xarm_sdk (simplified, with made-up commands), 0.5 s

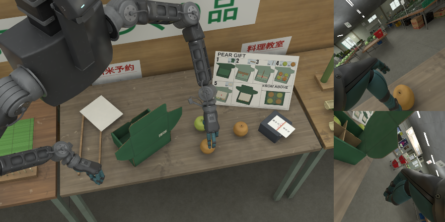R 187 -169 950, 35 -17 -92, 78 60 19, 0, tips 13 41 124, 23 47 125, 6 50 125, -10 41 60. L 426 323 932, 9 -7 -99, -76 65 -11, 96, tips 15 9 124, 24 -103 125, 6 -103 126, -10 -40 66. Base. Camera 852 -418 2349, -39 42 -82, 77 64 -4
right.set_servo_cartesian([187.1, -168.8, 949.8, 168.5, 20.2, 123.8])
right.set_gripper_position(0)
right.move_thumb(13.1, 40.9, 123.8)
right.move_index(23.2, 47.0, 124.5)
right.move_middle(5.8, 50.2, 125.5)
right.move_ring(-10.3, 41.1, 60.3)
left.set_servo_cartesian([426.4, 322.9, 931.8, -173.7, 0.2, -130.5])
left.set_gripper_position(850)
left.move_thumb(14.8, 9.5, 123.8)
left.move_index(23.6, -103.1, 125.2)
left.move_middle(6.5, -103.4, 125.6)
left.move_ring(-10.4, -40.2, 65.6)
base.move(0.0, 0.0, 0.0)

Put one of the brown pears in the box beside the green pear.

right.set_servo_cartesian([187.1, -168.8, 950.0, 168.5, 20.2, 123.8])
right.move_thumb(13.1, 46.0, 122.1)
right.move_index(23.6, 48.5, 124.7)
right.move_middle(6.2, 49.0, 124.5)
right.move_ring(-10.3, 41.1, 61.0)
left.set_servo_cartesian([429.2, 324.3, 898.6, -173.7, 0.2, -130.5])
left.set_gripper_position(841)
left.move_thumb(14.8, 6.8, 124.3)
left.move_index(23.5, -102.6, 125.8)
left.move_middle(6.5, -102.4, 124.6)
left.move_ring(-10.4, -40.3, 65.3)
